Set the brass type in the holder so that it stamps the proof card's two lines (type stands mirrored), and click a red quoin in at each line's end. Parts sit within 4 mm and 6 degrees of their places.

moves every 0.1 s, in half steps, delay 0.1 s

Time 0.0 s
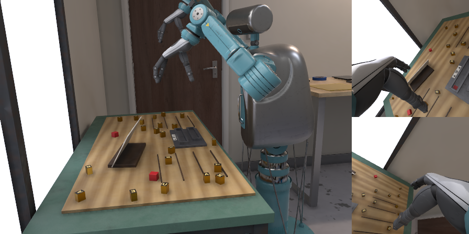C514 R493492611500600500402500520096t515488623i521606624m504606625e550470667 L494527513500600500598500480096t515512623i521394624m504394625e555525466

hold
B500505505
B500516518
B499531536
B497545550
B497554559
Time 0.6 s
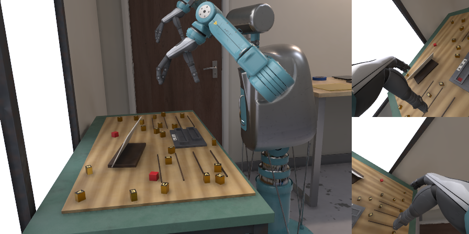C514 R490492588500600500401500511096t515488623i521606624m504606625e541470649 L501527490500600500599500489096t515512623i521394624m504394625e565525449

B497556563
B496553561
B497546552
B498534539
B499519522
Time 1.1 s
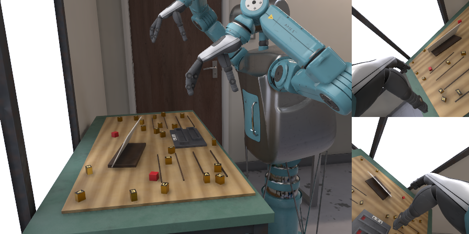C514 R491492538500600501400500491096t515488623i521606624m504606625e530470612 L521527444500600501600500509096t515512623i521394624m504394625e590525420

hold
hold
hold
hold
hold
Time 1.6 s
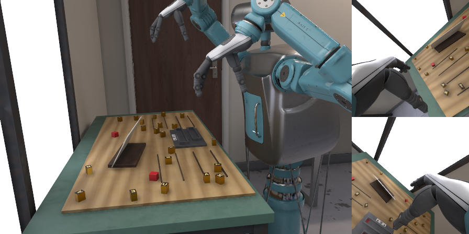C514 R492492534500600500401500489096t515488623i521606624m504606625e529470604 L524527441500600500599500511096t515512623i521394624m504394625e596525415

hold
hold
R490508499
R478520497
R459536495
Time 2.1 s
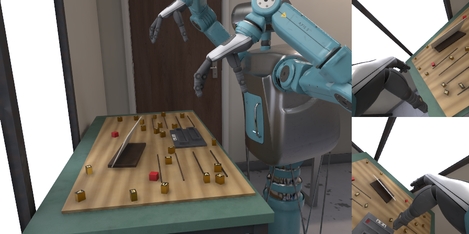C514 R490493534500600500401500489096t515488623i521606624m504606625e528471604 L524527440500600500599500511096t515512623i521394624m504394625e596525415

R445550495
R431562492
R421568491
R416572492e469540486
R416574492
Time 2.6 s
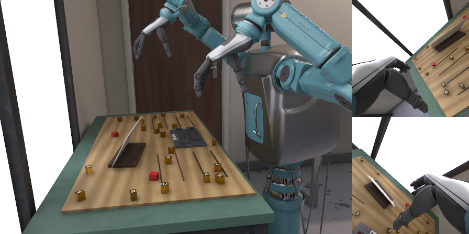C514 R473508532500600500401500488096t515488623i521606624m504606625e521479602 L524527440500600500599500511096t515512623i521394624m504394625e596525415

R418572492
R418574492
R416572492
R419570490
R427564491
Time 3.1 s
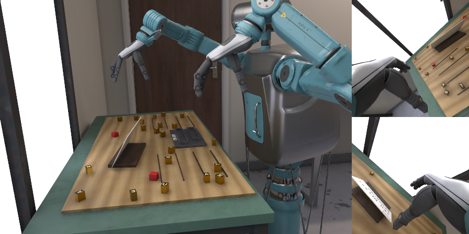C514 R451528529501600500401501489096t515488623i521606624m504606625e513492595 L524527440500600500599500511096t515512623i521394624m504394625e596525415

R437556494
R455538496
R474524496
R487510496
R494504500
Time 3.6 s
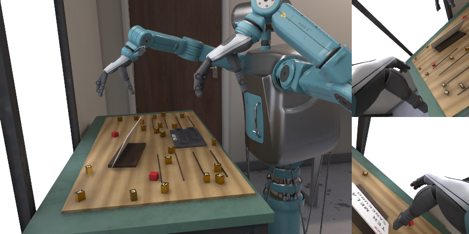C514 R439539528500600500401500488096t515488623i521606624m504606625e512503584 L524527440500600500599500511096t515512623i521394624m504394625e596525415

R498502499
hold
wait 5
Rm500499500
Ri498500500m500485500
Ri496500500m500453485
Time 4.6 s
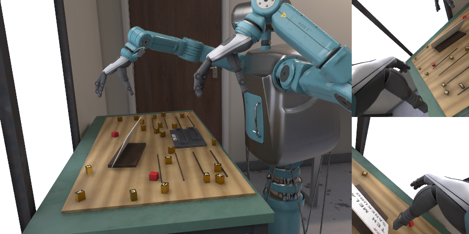C514 R438540528500600500401500489096t515488623i521606624m504605625e512504583 L524527440500600500599500511096t515512623i521394624m504394625e596525415

Ri495500500m501445465
Rm502460454
Ri498500500m502483465
hold
hold
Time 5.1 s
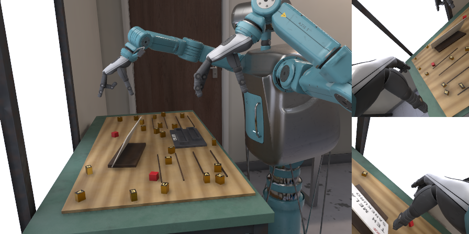C514 R438540528500600500401500489072t515488623i516604624m506545580e512504583 L524527440500600500599500511096t515512623i521394624m504394625e596525415

hold
R512506508500496500500t500505501i500495501
R527516519500492500500t500511501i500489501
R545528531500486500500t500512501i500488501
R562538535500478500500t500513500i500487500
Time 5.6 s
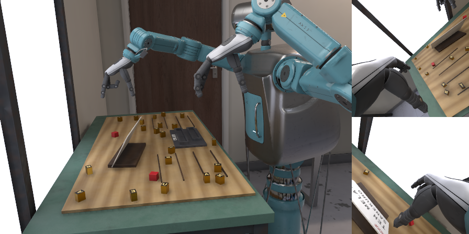C514 R441541529500600500401500486063t515493624i516599625m506543575e510503591 L524527440500600500599500511096t515512623i521394624m504394625e596525415

R577550534500472500500t500512500i500487500
R589560529501468498500t500512500i500487500
R591566517499466497500i500493500
R588566501499466497500t500510500i500491500m500500499
R581566482501466498500t500499500i500499500
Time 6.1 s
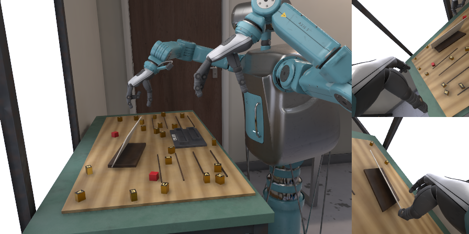C514 R463556537499600499409499459034t515513624i516579625m506543575e507507620 L524527440500600500599500511096t515512623i521394624m504394625e596525415

R574566465501466498500t500502500i500498500e494522498
R568566446501466498500t500505499i500494499
R564564432501466498500t501522496i502478495m500500498
R556558424501468498500t500502500i500501500m500500501
R544552422500472500500
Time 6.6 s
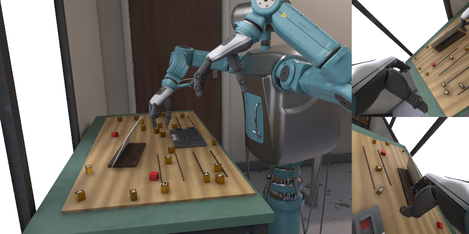C514 R481572527500600500424500435019t516522623i516568624m506543573e505513616 L524527440500600500599500511096t515512623i521394624m504394625e596525415

R531538438500480500500
R518524457498488499500i499504501
R507512477498494499500
R504506489
R501502496500498500500
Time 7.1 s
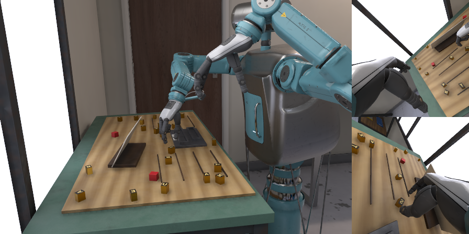C514 R488581513500600500436500423027t515518624i515576626m506543575e504520604 L524527440500600500599500511096t515512623i521394624m504394625e596525415

hold
hold
hold
hold
R499512502t500505500i500494500e500500500
R497524501t500506500e500504500
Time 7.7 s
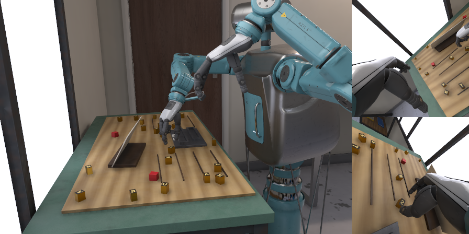C514 R489581512500600500436500423027t515518624i515576626m506543575e504520604 L524527440500600500599500511096t515512623i521394624m504394625e596525415

R497530501i500494500e499514497
R499528502t500504500i500494500
R499522502t500504500i500494500
R500514500t500504500i500493500
Rt500504500i501493500
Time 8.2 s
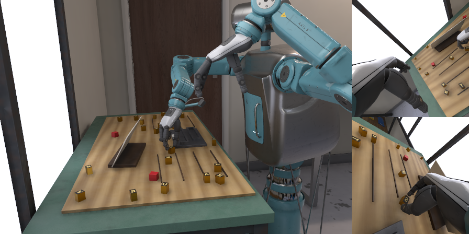C514 R488588513500600500436500423014t515526624i515566626m506543575e504524603 L524527440500600500599500511096t515512623i521394624m504394625e596525415

R500502500t500504500i501493500
Rt499502500i500497499
Rt500504499i500495498m500500499
Rt500509498i501491497m500500497
Rt501512496i502488496
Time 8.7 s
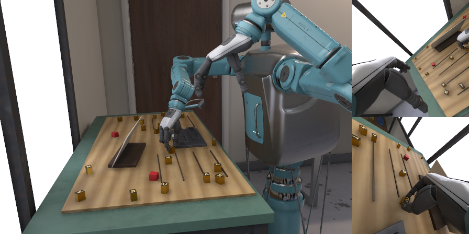C514 R488589513500600500436500423010t515528625i515561626m506543574e504524603 L524527440500600500599500511096t515512623i521394624m504394625e596525415

R500494500m500500497
R500484500t501513497i502487496m500500497
R500474500m500500497
R500470500m500500497
R500480500
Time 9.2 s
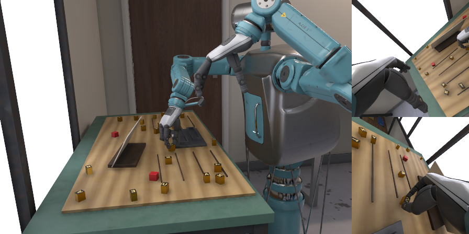C514 R488585513500600500436500423009t515529624i515560626m507544569e504521604 L524527440500600500599500511096t515512623i521394624m504394625e596525415

R500492500t501512497m500500497
hold
Rm500500497
hold
Rm500500497 Li499500500m500507500
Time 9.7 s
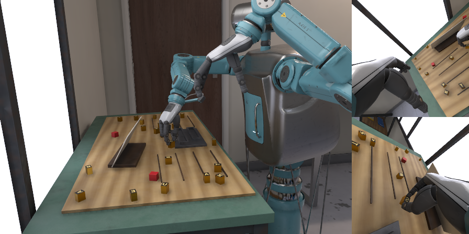C514 R488583513500600500436500423009t515529624i515560626m507544565e504521604 L524527440500600500599500511096t515512623i521394624m504394625e596525415

Li497500500m500533494
Li495500500m501555473
Ri502488496m500501499 Li495500500m502550457
Lm502526461
Lm501508479
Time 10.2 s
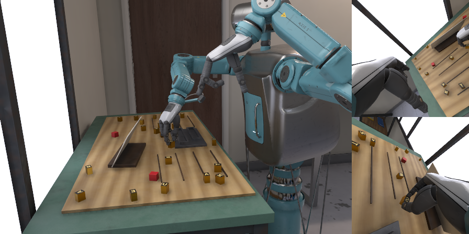C514 R488583513500600500436500423009t515529624i515560626m507545563e504521604 L524527440500600500599500511072t515512623i515395624m506455585e596525415

Lm500502493
Lm500501495
hold
hold
hold
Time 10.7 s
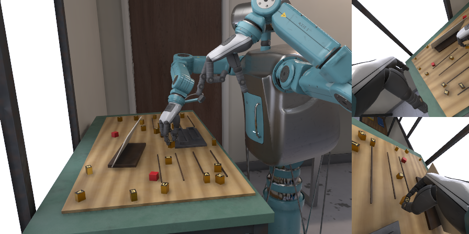C514 R488583513500600500436500423009t515529624i515560626m507545562e504521604 L524527440500600500599500511072t515512623i515395624m506457575e596525415

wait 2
Re500502500 Le494506500
hold
Le487510500
Le481516500
Le475524500
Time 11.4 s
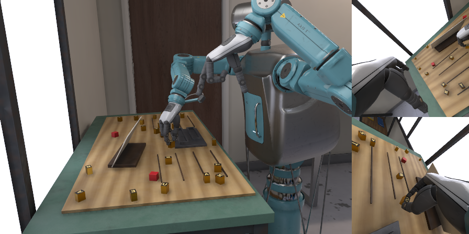C514 R488583513500600500436500423009t515529624i515560626m507545562e504521604 L524527440500600500599500511072t515512623i515395624m506457575e593528415

Le468526502
R500498500 Lt500498501i500506502e465528503
R503488505500492500500 L492506499500498500500t500493502i500513502
R506476515500482500500 L480514498502496501500t500488501i500516501e511488499
R511472531503466499500 L457524497504490501500t500488501i500511500e522472497
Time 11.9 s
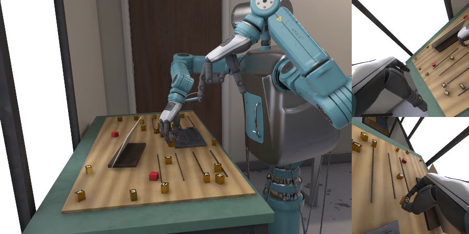C514 R488582513500600500440500420009t515529624i515560626m507545562e504521605 L522528440500600500599500512063t515508624i515405626m506457575e587533415

R517476545503452499500 L439534493504486499500t500490500i500509500
R521484559503438497500 L421544491506482502500t500495499i500511500
R523492566505426497500 L408552491508480502500t500496499i500511500
R526498569507420498500 L402558491508478502500t500492499i500504499
R527500572506420500500 L402558491507478504500t500491500i500503500
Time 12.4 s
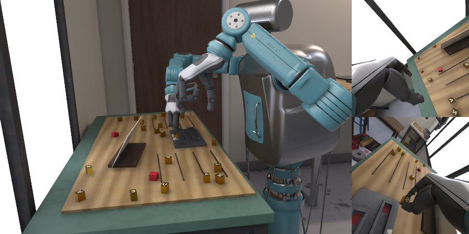C514 R493577528500600504488504401009t515529624i515560626m507545562e504520620 L503539438499600506596499526041t515495625i515422626m506457575e581534416

R529500573504420499500e507526538 L402558491507478504500t500490500i500502500
R529500573504420499500t502513496e506520527 L402556491507478504500t500499500i500504500
R527500572506420500500e505516518 L403558489505478504500t501486498i502517497m500500498
R529502573508420501500e503512511 L403558489505478504500t500498500i499500500m500499500
R529502573506420502500e503508511 L402558491506478506500t500498500i499495501
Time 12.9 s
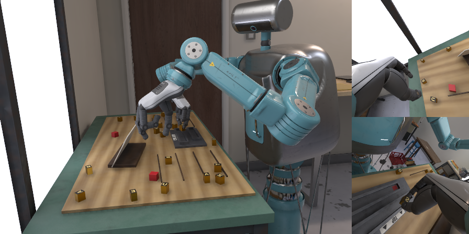C514 R500577547495600506557508418009t516529624i515560626m507545562e506526629 L477553436495599512589499545021t516481624i516433624m506457574e563544423

R529502573506420502500e505504512 L402558491506478506500m500500501
R528500574505420504500e505500512 L404560490506478506500i500497500e438524554
R528500574505420504500e504498514 L404558490506478506500e437518557
R526502569505426504500e505498516 L404560492504478506500
R522502562503436503500e505498516 L402558491504478506500
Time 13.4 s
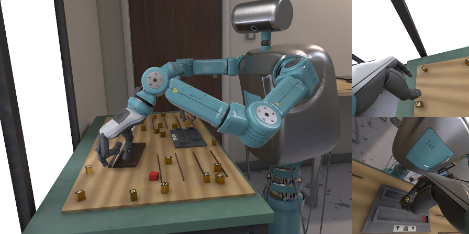C514 R508577566487599502596513477009t516529624i515560626m507545562e507527634 L451568433489598516579499561027t515482624i515424625m506457574e546549436

R517504545503452503500 L410554492504478508500
R510508528502470501500 L422550494504482508500
R504508514502484501500 L443536494503486505500
R502506507502492501500 L465524497501492503500
R503502503 L481514500501496503500
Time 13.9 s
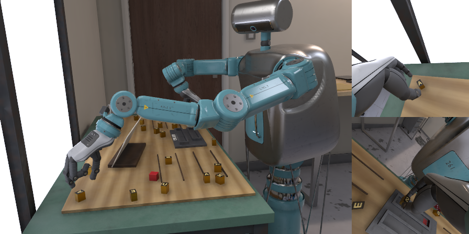C514 R510579574485599499598515509009t516529624i515560626m507545562e508527637 L431580431482597517569500573027t515482624i515424625m506457574e529543453

L492508499
R500500500 L496504499
L500502500500498500500
hold
hold
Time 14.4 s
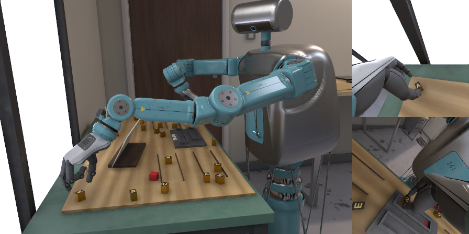C514 R511579575485599499598515510009t516529624i515560626m507545562e508527637 L430581431481597517567500574027t515482624i515424625m506457574e527541457

hold
R498508499498498499500 L497514501t500495500i500504500
R496516501499496497500 L495526503t500494500i500505500
R497518501t500512497 L494530504i500505500
R500514500500498500500 L497528503t500495500i500505500
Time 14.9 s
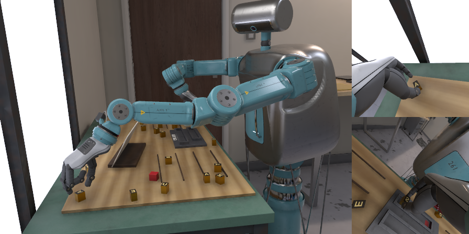C514 R510581575486599498598514511009t516529624i515560626m507545562e508529637 L429585431481597517567500574020t515477624i515428625m506457574e526541458

R504510501 L499522502t500496500i500505500
R506508502 L500514500t500496500i500505500
R506506502 L500506500t500496500i500505500
R504506499501500498500 Lt500496500i500505500
R500506500501500492500 Lt500495500i500505500
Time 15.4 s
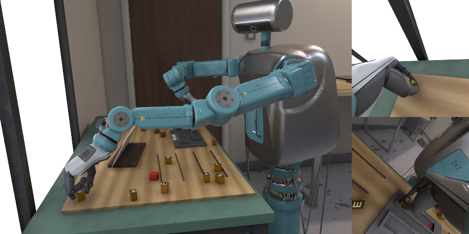C514 R511584575486599498598514512009t515529624i515560626m507545562e509530637 L429589432481597517567500574010t516471625i516435626m506457574e525541460

R496506501501500485500 Lt500498500
R493506502502500482500 Lt500496499i500505499m500500499
R493506502502500482500 Lt500492497i501509497m500500497
R495508503502500488500 L501494498t501488496i502512496
R497506503500500494500 L501486498m500500497
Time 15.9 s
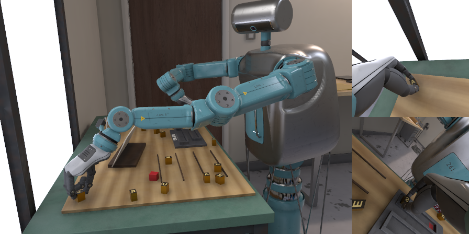C514 R510585575500600500599500512009t515529624i515560626m507545562e508533635 L429589432481597517567500574008t515470624i515438625m506457572e525541460

L500474500t501487497i502511497m500500497
R499500502 L499470502m500500497
L500478500m500500497
hold
L500498500i501513496m500500497
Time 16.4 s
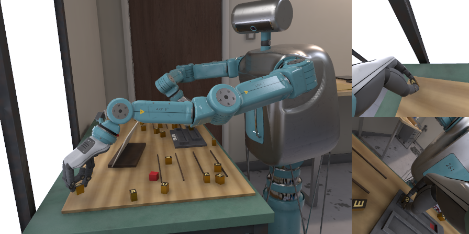C514 R510586576501600499599499512009t515529624i515560626m507545562e508534635 L429583431481597517567500574008t516469624i516437626m506456568e526540458

hold
Lm500500497
hold
L499498502
R499500502 Lm500499498
L499500502
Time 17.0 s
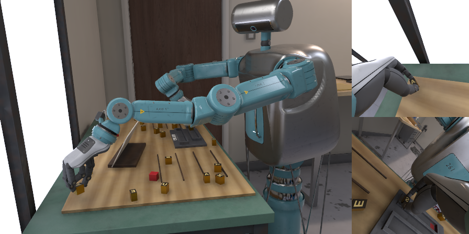C514 R510586576501600499599499512009t515529624i515560626m507545562e508534635 L429583432481597517567500574008t516469624i515437626m506456564e526540458

hold
hold
hold
Rt501507498i501494498 L510486509
Rt501500500i500499500 L525472519502502501500
Rt500499500i500501500 L545472531502506501500
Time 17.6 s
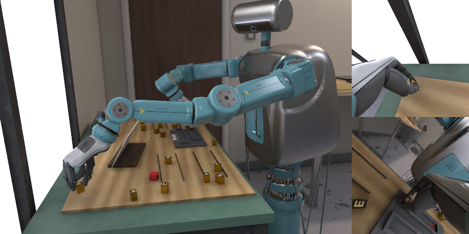C514 R510586576501600499599499512009t515529624i515561626m507545562e508534635 L429582433481597517567500574008t516469624i515437626m506455563e527542457

R500496500t500498500i500501500 L561476545501510498500
R497486503500502500500t500498500i500502500 L575486560501512496500e559548448
R494472506500506500500t500497500i500502500 L586492572503514497500
R484466516498520499500t500493500i500511499m500499504e508476526 L590498580504516495500
R470464528496536499500t500490500i500513499 L589498582504516495500
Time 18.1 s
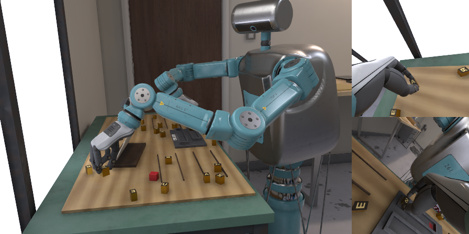C514 R509582577502600499600499508015t515525624i515564626m507545563e509531638 L448577448483597520574499567008t516469624i515437626m506455563e544558442

R454474546496554501500t500494500i500510500m500499509 L584500584504516495500
R441486559495568503500i500504500 L581500587504516495500
R435494565493576502500m499500506 L576500590504516495500
R434498567492578504500e552496574 L573500591504516495500
R434500567494578504500e550494565 L570500594503516497500
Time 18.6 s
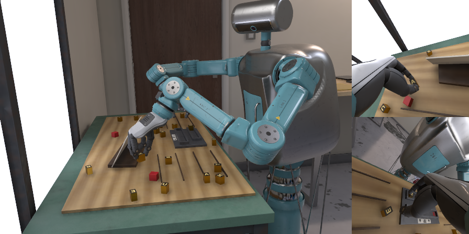C514 R497577589499600495591498459027t515518624i515576625m507543572e516530652 L468577469489597524582496557008t516469624i515437626m506455563e551563440

R435500565496578505500m500500501e549496556 L568500596501516496500
R435500565496580507500e550498552 L563502598502516494500
R435500565498578508500 L560500599502516494500e477508526
R435500563499578508500 L557498603502514494500e469488519
R433500562499578508500 L553498603503514497500e461470517
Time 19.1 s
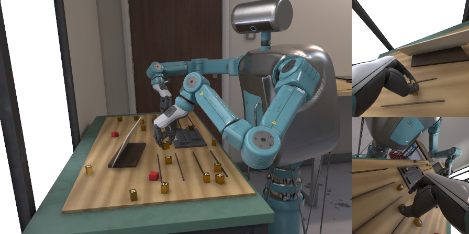C514 R477577608489599495534499406027t515518624i515576625m506543574e532529669 L487577497496596526590492543008t516469624i515437626m506455563e547567445

R433500562499578508500 L548500606503516497500e453464522
R433502562501578509500 L545500607502516494500e445462535
R434500561503578509500 L543498608502516494500e437452545
R434498561504578508500 L540498610501516496500e435442552
R434502561504578508500 L537500613501516496500e434432561
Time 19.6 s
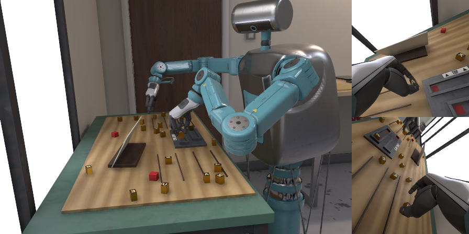C514 R458577625483598507463500407027t515518624i515576625m506543574e538527674 L500577526503596527595489531008t516469624i515437626m506455563e532555455

R432502560506578508500 L532498614501516496500e439424573
R436508555506572506500 L529498617501514496500e447434586
R443514547505564504500 L527498618503514497500e458444596
R459518535505546504500 L521500610503514497500e472462592
R474514521505528504500 L517500596501512496500e483482585
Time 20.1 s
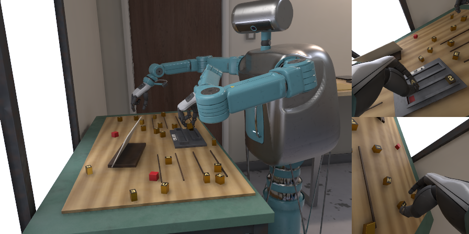C514 R443579639487597520417500445027t515518624i515576625m506543574e535526672 L507577554508596527597486519008t516469624i515437626m506455563e521541474

R487510508504514501500 L513504571501510496500e492498563
R492506504503508499500 L506508546
L503508522502504501500
L503504511
hold
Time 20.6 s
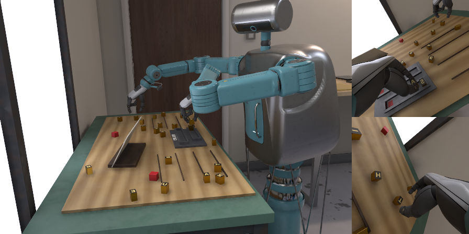C514 R439581643489597524409500458027t515518624i515576625m506543574e532526669 L510579570512596527598484512008t516469624i515437626m506455563e518539489

hold
hold
hold
hold
R498514499t500505500i500496500 L500508500t500488497
R498526499 L501516498500502500500
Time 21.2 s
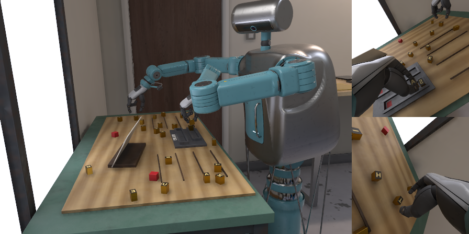C514 R439582642489597524409500458026t515519624i515575625m506543574e532527669 L510579571512596527598484511008t515469624i515437626m506455563e518540489

R498530499500502500500t500505500i500496500 L501518498
R498526499t500504500i500496500 L498514499
R500522500t500504500i500496500 L496510501
R500514500t500504500i500496500 L494508500
R500508500t500504500i500496500 L494508498
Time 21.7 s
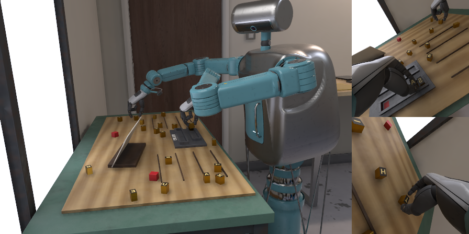C514 R439588642490597524409500459016t515525624i516569625m506543574e531529669 L510583571512596527598484510008t515469625i515437626m506455563e519542488

Rt500504500i500496500 L496506499
Rt500504500i500495500 L499506502500500506500
Rt500504500i500495500 L503506503499500515500
Rt500504500i500495500 L505508504498500518500
R500498500t500502499i500498499 L507508504498500518500
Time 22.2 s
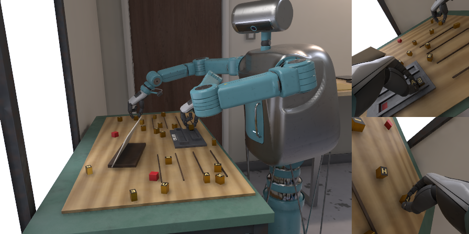C514 R439589642489597524409500459009t516530625i516564626m506543574e531529669 L510585571505596526599493510008t515470625i515438625m506455563e519542489

R500494500t500506498i501494498m500500498 L505508504498500514500
R500486500t500511497i501490497m500500497 L503506503499500508500
R500474500i501489497m500500497
R500470500t501512497m500500497
R500478500i502489497m500500497
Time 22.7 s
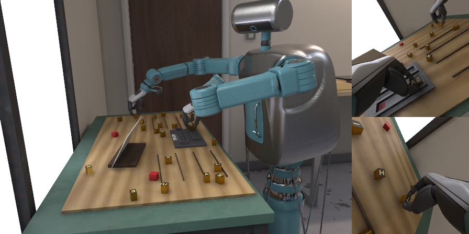C514 R439584642490597524409500459008t515531624i515563625m506543571e532528669 L510586572498597526599500510008t515470625i515438626m506455563e519543491

Rm500500497
Rm500500497
hold
R501498498500498500500m500500497 Lt501491497i501509497
R507486492500490500500 Lt500497499i500503499
R514474482500478500500m500500497 Lt500501500i500499500
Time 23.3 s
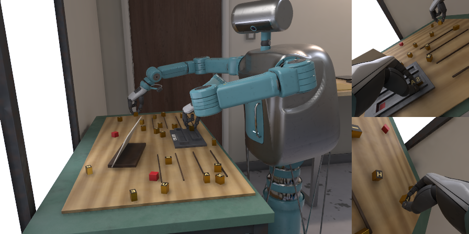C514 R439583642489597524410500457008t515531624i516563625m506544566e532527670 L510586572498597526599500510009t515470625i515438625m506455563e519543491

R528472467501462498500 Lt500501500i500499500
R540476454501444496500 L500496500t500502500i500499500
R551486441501430496500m500501499 L499482496500502500500t500502500i500498500
R557494434503420497500 L498470487498504499500t500505500i500495500m500500502
R560500431503416497500e500500500 L493464464497508501500t501509500i500490500e497470459
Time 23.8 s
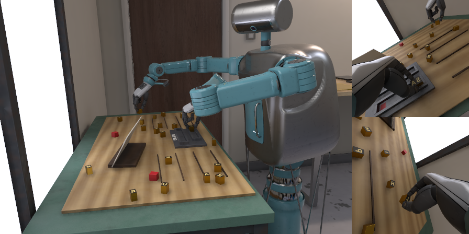C514 R449577631481597518439503421008t515531624i516563625m506544563e536527672 L510584571498597526600500509013t514473625i515435626m506455563e519541490

R559500429503414497500 L490466440496514501500t501509500i500490500m500501507e499470430
R560500427503414499500 L487476410494522500500i500494500m500500506e510474392
R559502429504414499500 L486486388494526500500m500500506e527480364
R558500431504416499500 L488494381494528500500m500500505e546482353
R559500429504416499500 L493498380494530500500e563484358
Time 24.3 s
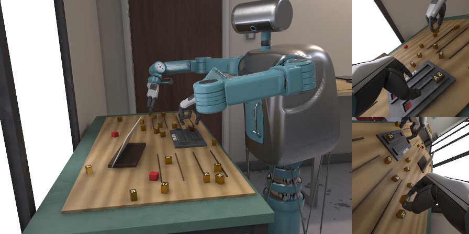C514 R464577612473596503512507401008t515531624i516563625m506545563e531528669 L507577550501598521600500492027t515482625i515425626m506456571e524535460

R558500431504416499500 L495500381492530499500e577486365
R558500431504414501500 L497500379491528501500m500500501e593484375
R558500431503414503500 L503500381493528502500e606484387
R556502432503416503500 L507500380493528502500e617484399
R554500431503416503500 L509500381493528502500e622484416
